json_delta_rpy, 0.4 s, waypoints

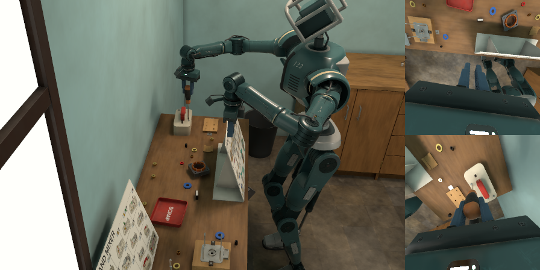R 548 -280 235, 0 -1 -100, 89 -45 0, 29. L 429 298 371, 0 0 -100, -32 -95 0, 13. Base. Camera 684 1620 1275, -9 -82 -56, -99 10 2

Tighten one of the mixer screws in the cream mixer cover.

{"right": {"position": {"x": 3.2, "y": 0.5, "z": 1.7}, "rotation": {"roll": 0.7, "pitch": 0.7, "yaw": 52.0}, "grip": 0.00}, "left": {"position": {"x": -0.4, "y": 0.2, "z": 0.1}}}
